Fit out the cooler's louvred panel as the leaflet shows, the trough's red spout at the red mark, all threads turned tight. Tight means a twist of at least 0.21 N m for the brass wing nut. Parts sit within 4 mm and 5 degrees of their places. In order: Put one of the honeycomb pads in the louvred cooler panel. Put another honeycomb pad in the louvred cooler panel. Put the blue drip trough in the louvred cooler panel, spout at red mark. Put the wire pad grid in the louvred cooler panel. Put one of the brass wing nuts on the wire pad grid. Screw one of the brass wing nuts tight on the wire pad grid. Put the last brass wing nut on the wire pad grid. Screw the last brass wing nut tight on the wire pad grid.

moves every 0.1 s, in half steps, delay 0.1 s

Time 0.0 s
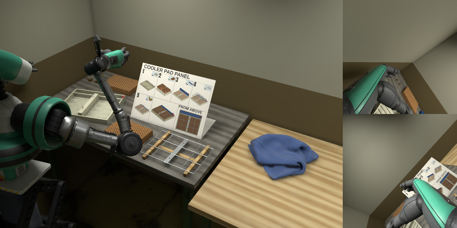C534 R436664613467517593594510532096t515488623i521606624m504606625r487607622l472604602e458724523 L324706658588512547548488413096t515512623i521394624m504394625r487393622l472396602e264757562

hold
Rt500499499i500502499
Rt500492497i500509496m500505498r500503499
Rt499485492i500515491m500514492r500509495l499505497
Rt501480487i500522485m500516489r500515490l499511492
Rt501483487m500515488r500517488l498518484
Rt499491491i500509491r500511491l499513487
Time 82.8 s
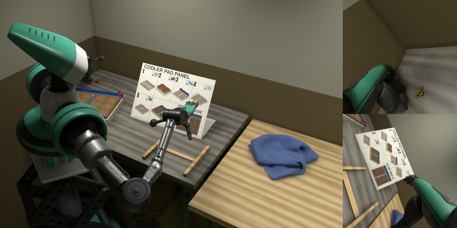C534 R523725557545586524504472596096t515467609i521627610m504628611r488628607l470622587e473719450 L370775751500600500529500404021t516478606i517428607m506456574r490460566l478461559e359739646

L500520500
L500508500
hold
hold
L500504500
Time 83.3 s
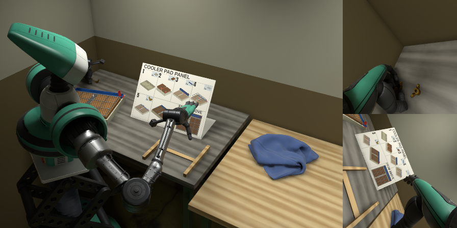C534 R523725557545586524504472596096t515467609i521627610m504628611r488628607l470622587e473719450 L370780751500600500529500404021t516478606i517428607m506456574r490460566l478461559e359740645

L500508500
hold
Li500500501
hold
hold
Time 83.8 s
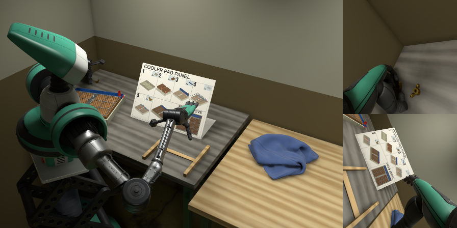C534 R523725557545586524504472596096t515467609i521627610m504628611r488628607l470622587e473718450 L370781752500600501529501404021t516478606i517428607m506456574r490460566l478461559e359740645

L498492499t501495501i501504501
L496484500
L497484501i500505500
Lt500498500i500505500
L500498500i500505500
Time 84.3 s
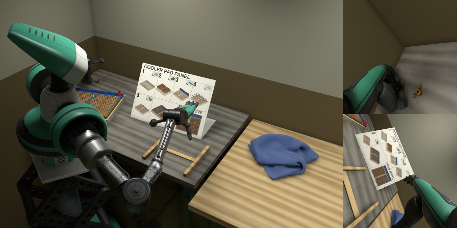C534 R523725557545586524504472596096t515467609i521627610m504628611r488628607l470622587e473719450 L369778752500600500529500404014t517473607i517433608m506456574r490460566l478461559e359740646

Lt500498500i501505500
Lt501497500i501505500
Lt500497500i500505500
Lt500496500i500505500
Li501505500
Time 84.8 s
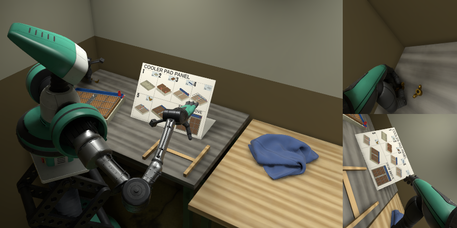C534 R523725557545586524504472596096t515467609i521627610m504628611r488628607l470622587e473718450 L369778752500600500529500404006t518469607i518441608m506456574r490460566l478461559e359739646

Lt500497500i501506500
Lt500497499i501506499
Lt500499498i500502498
Lt501495496i501505496m500500498r500500498l501500498
Lt501491495i501507495m500500497r500500497
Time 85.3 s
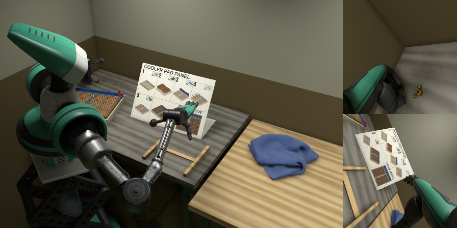C534 R523725557545586524504472596096t515467609i521627610m504628611r488628607l470622587e473718450 L369778752500600500529500404003t517468607i519444609m506456574r490460566l478461559e359739646

Li502508495m500500497l501500497
L501494498i502509495m500500497r500500497
L501472492m500500497r500500497l501500497
L503446482m500500497
L503422469500502500500m500500497r500500497l500500498
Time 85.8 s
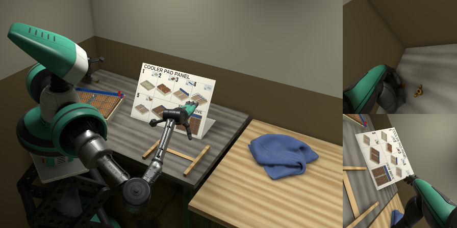C534 R523725558545586524504472596096t515467609i521627610m504628611r488628607l470622587e473719450 L369774751500600500529500404002t518467607i520443609m506456569r490460561l479461555e358740645

L506408457498504499500m500500497l500500498
L510404446498506499500
L513410439498506499500m500500497r500499498l500499498
L519420428498506499500
L523428419498508499500
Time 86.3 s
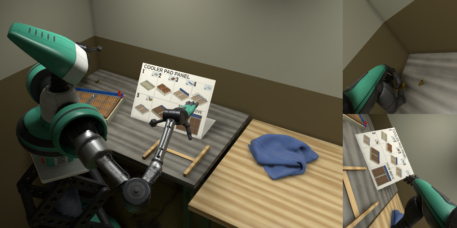C534 R523725557545586524504472596096t515467609i521627610m504628611r488628607l470622587e473719450 L372751738500600501525501403002t518467607i520443609m506456565r490460558l479460552e355742643

L526440411497508501500m500499498r500499499l500499499
L528450406497508501500
L533460403498510499500
L537470403498510499500r499499499l500499499
L536482411496508500500e499516480
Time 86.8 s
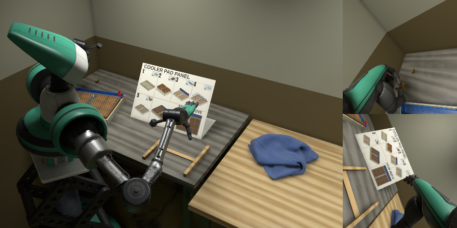C534 R523725557545586524504472596096t515467609i521627610m504628611r488628607l470622587e473719450 L379737713500600502517502402003t518467607i520443609m506455562r490459557l478459551e355747637

L534492423496506500500e464500488
L533504425e410476493
L533524419498502499500e408478484
L532550418e429492466
L521574433e446510445
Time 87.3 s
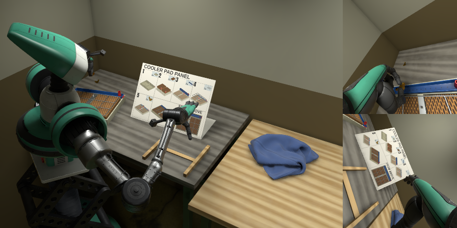C534 R523725557545586524504472596096t515467609i521627610m504628611r488628607l470622587e473719450 L389740690500600501514501401003t518467607i520443609m506455562r490458556l478458551e338746630

L508586452e459518433
L496580471498498499500e471518435
L493558484498498499500
L496528494
hold
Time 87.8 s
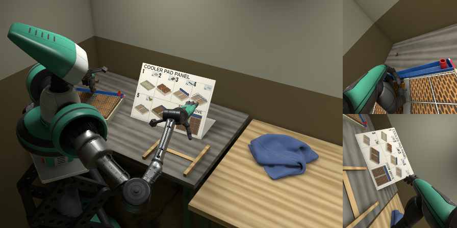C534 R523725557545586524504472596096t515467609i521627610m504628611r488628607l470622587e473719450 L389757682500600500515500401003t518467607i520443609m506455562r490458556l478458551e331750616

L500500500
hold
L497502501
L494508504t502493496r500499500
L492512505
L494512504
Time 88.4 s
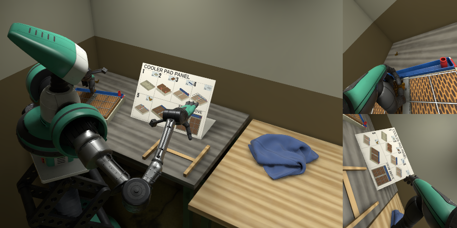C534 R523725557545586524504472596096t515467609i521627610m504628611r488628607l470622587e473719450 L389758683500600500515500401003t518467607i520443609m506455562r490458556l478458551e331750616

L499510502
hold
hold
hold
L498502499
